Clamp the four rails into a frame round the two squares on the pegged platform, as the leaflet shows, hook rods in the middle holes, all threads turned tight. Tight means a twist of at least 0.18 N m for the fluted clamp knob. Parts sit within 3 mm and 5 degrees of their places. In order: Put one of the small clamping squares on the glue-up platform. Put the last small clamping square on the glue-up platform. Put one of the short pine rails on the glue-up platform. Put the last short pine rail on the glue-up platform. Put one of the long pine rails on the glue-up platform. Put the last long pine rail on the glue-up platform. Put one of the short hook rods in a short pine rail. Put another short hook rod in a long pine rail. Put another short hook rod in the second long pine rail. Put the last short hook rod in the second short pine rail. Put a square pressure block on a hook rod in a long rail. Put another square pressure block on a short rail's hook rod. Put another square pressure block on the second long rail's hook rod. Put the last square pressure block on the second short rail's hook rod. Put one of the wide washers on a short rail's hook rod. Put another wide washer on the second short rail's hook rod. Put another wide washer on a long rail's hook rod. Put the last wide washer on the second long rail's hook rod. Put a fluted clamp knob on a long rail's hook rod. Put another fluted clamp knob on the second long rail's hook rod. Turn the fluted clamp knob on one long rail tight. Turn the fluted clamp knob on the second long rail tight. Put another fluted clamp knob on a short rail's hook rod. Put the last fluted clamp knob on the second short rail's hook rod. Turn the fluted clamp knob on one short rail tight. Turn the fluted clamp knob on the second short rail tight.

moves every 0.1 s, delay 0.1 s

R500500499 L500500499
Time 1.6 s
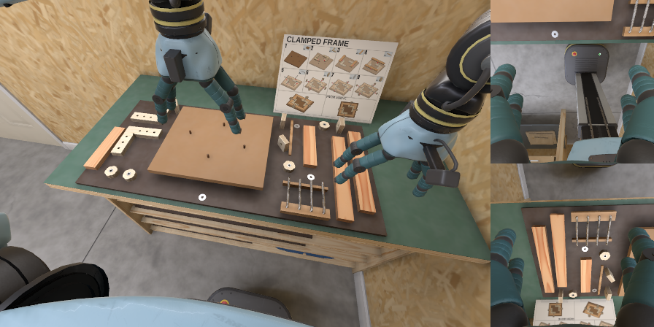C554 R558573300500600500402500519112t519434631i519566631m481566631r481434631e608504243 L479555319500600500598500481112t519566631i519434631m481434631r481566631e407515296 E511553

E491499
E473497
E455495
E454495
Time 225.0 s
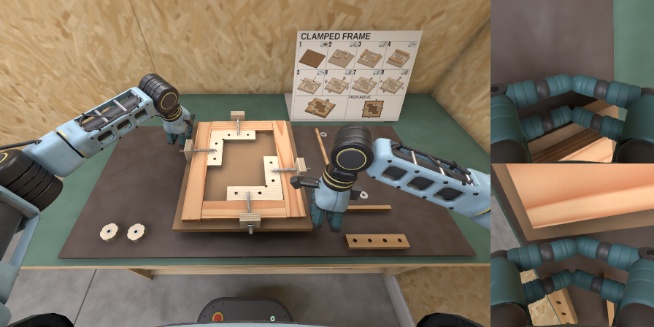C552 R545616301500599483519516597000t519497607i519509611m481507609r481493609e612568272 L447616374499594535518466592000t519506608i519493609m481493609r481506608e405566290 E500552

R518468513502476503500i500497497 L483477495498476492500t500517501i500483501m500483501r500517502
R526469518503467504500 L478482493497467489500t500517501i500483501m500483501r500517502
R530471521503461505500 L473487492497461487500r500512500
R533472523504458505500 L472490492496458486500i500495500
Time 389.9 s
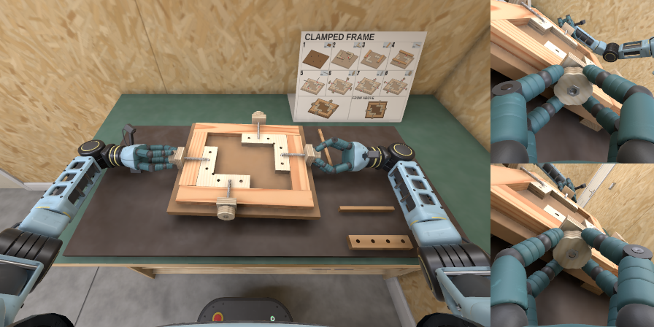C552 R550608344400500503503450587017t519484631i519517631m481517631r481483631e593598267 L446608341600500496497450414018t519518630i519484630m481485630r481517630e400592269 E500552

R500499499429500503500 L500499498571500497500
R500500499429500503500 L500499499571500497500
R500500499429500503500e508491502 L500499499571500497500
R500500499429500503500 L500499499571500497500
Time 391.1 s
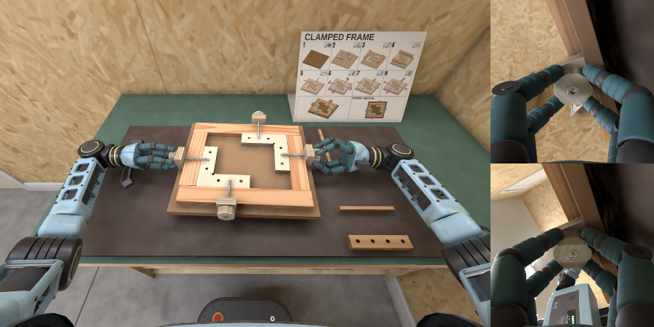C552 R550608344400500503498588452017t519484630i519517631m481517631r481483631e601591267 L446608341600500496502589546018t519518630i519484630m481485630r481518630e408597269 E500552

R500499498493500500500
Rt500505498i500493497m500492497r500508497
hold
hold
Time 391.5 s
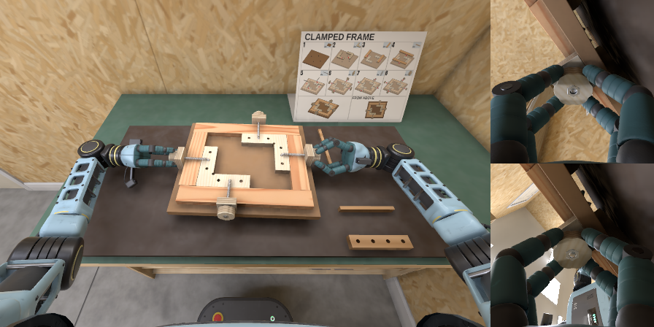C552 R550608343400500503498582442018t519484630i519517631m481517631r481483631e602590267 L446608341600500496502582557018t519518630i519484630m481485630r481518630e408598269 E500552

R500499499501500500500t500503499i500495498m500495498r500505498 L500500499499500500500t499497499i501507498m501505498r501494498
R500499499506500500500t500501500i500499500m500499500r500501500 L500500499495500500500t500499500i500501500m500501500r500499500
R500499499525500499500t500498500i500501500m500501500r500498500 L500499499476500501500t500502500i500498500m500498500r500502500
R500500499547500498500t500496500i500503500m500503500r500496500 L500499499454500502500t500504500i500496500m500496500r500504500e493495500
R500500499562500497500t500493500i500505500m500506500r500493500 L500499499438500503500
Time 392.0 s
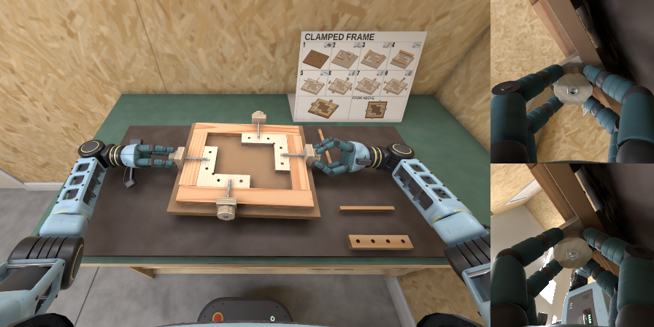C552 R550608344400500503498587451020t519483630i519519631m481518631r481483631e601590267 L446608341600500496502587549020t519519630i519483631m481483630r481519631e408598269 E500552

R500499499568500497500t499493501i500506500m500506500r500493500 L500499498431500503500
R500499498570500497500m500505500r500496500 L500500498430500503500i500499500
R500499499571500497500i500502500m500502500e492506501 L500500498429500503500i500497500m500497500r500501500
R500500499571500498500 L500499499429500503500r500501500
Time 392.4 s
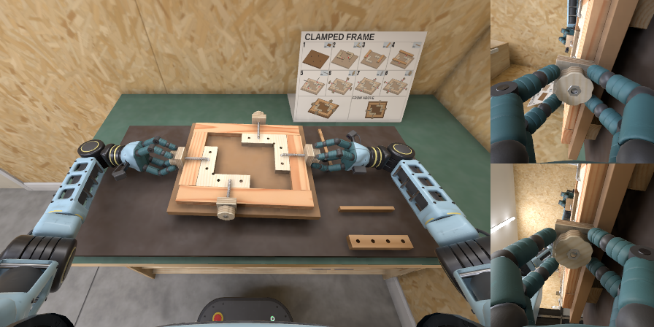C552 R550608344400500503501596527033t519476631i519524631m481524631r481476631e599593267 L446608341600500497499596472027t519523630i519480631m481480630r481522630e405596268 E500552

R500500499571500498500 L500499499429500503500t500501500i500497500m500497500r500502500
R499500499571500497500 L500499499429500503500t500501501m500497501
R499499499571500497500 L500500499429500503500e492493502
R500499499571500497500e493504502 L500499499429500503500t500501501
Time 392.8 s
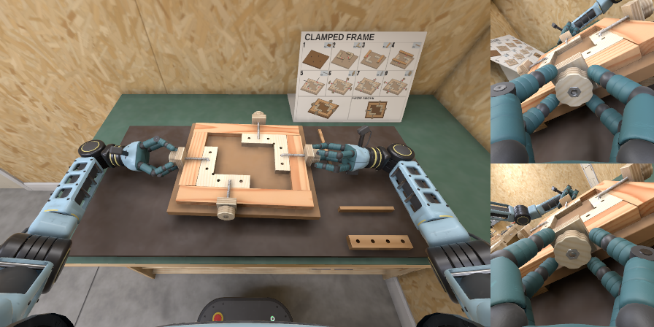C552 R550608344400500504503541591034t518475631i519525631m481525631r481476631e596596266 L446608341600500496497540408030t519523630i519477631m481477630r481523631e403595268 E500552

R500499499571500497500 L500499499430500503500i500499500
R500499498571500497500 L500499498430500503500
R500499499571500497500 L500500498429500503500
R500500499571500497500 L500500499429500503500
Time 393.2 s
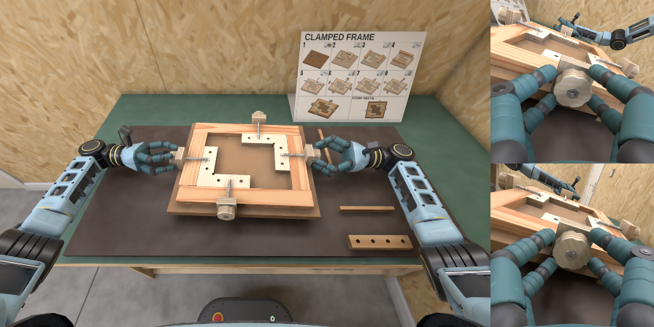C552 R550608344400500504503456590034t518475631i519525631m481525631r481476631e593597267 L446608341600500496497456410032t519524631i519476631m481476631r481524631e400592269 E500552

R500499499571500497500 L500499499429500503500r500501501e493492503
R499499499571500497500 L500499499429500503500
R500499499571500497500e495502503 L499499499429500504500
R500499499571500497500 L500499499430500504500
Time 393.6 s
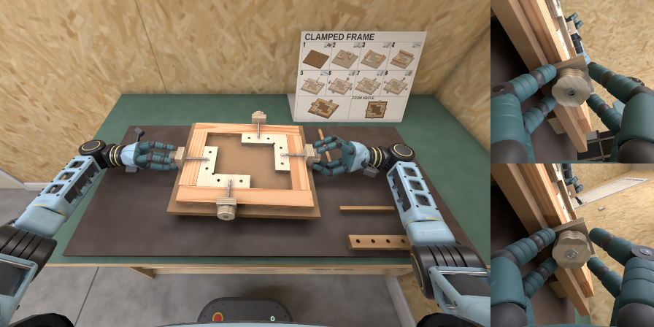C552 R550608344400500503501403524034t518475631i519525631m481525631r481476631e590599267 L446608341600500496499403477032t519524631i519476631m481476631r481525631e398589269 E500552

R500499499567500497500t500506500i500494500m500494500r500505500 L500499499434500503500t500495500i500505501m500505500r500494500
R500500499547500498500t500502500i500498500m500498500r500502500 L500499498454500502500i500510501r500489500
Rt500505498i500493498m500493498r500507498 L500499499476500501500t500495500i500510500m500505500r500494500
Rt500506500i500495500m500495500r500504500 Lt500495500i500506500m500505500r500494500
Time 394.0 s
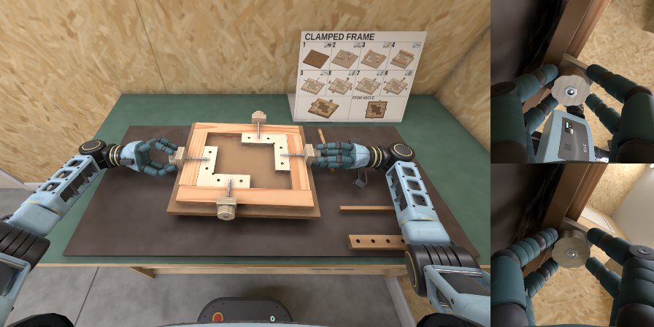C552 R550608344400500503499414448028t518478631i519522631m481522631r481478631e588600267 L446608341600500496502415552025t519521631i519479631m481479631r481521631e396587269 E500552

R500499498t500505500 Lt500495500i500500499m500505500r500499499
Rt500498501i500497501m500497501r500503501 Lt500499500i500503499m500501500r500497499
Rt500501500i500498500m500499500r500501500 Lt500497499i500509497m500506498r500492497
R500499499t500505498i500494498m500494498r500506498 Lt500494497i500515495m500511495r500487495
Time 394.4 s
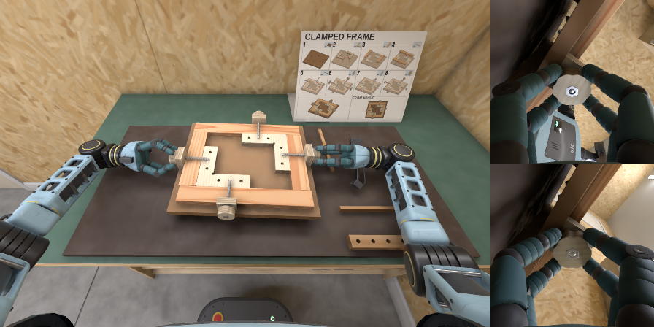C552 R550608343400500503498418443022t519481631i519519631m481518631r481481631e588600267 L446608341600500496502418558019t519517631i519482632m481481632r481518632e396587269 E500552

Rt500508497i500493497m500492497r500508497 Lt500492497i500517494m500514495r500485495
Ri500493497 Li500515494r500485495
R500499499497500500500t500505498i500493497 L500499498504500500500m500512496
R500499499476500501500t500504499 L500499498524500499500r500486495
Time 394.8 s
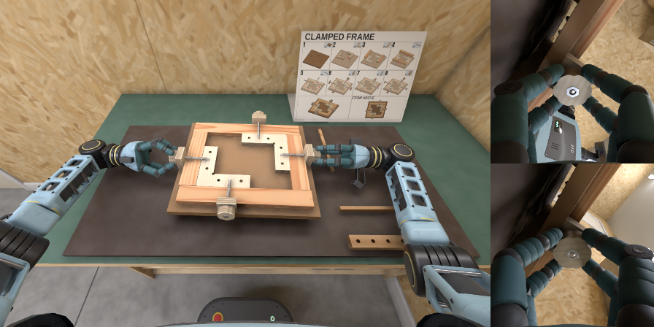C552 R550608344400500503498418443019t519483630i519518631m481517631r481482630e588600267 L446608341600500496502418558016t519516631i519484631m481483631r481517631e396587269 E500552

R500499499453500502500 L500499499547500498500i500514495
R500499499437500502500t500505499i500492498m500492497r500507498 L500499499564500497500e506505500
R500500499431500503500t500506498i500491497m500491497r500509497 L500500499570500497500
R500499498429500503500t500507498i500490497m500490497r500510497e509494500 L501500498571500497500
